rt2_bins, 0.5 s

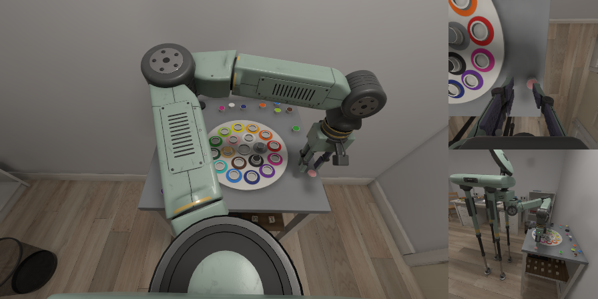R 530 -251 861, 0 1 -100, -1 -100 -1, 36. Base. Head 1 53. Camera 230 1 1325, 60 1 -80, 2 -100 0

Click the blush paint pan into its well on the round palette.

0 124 114 121 128 128 128 178 128 128 128 128 128
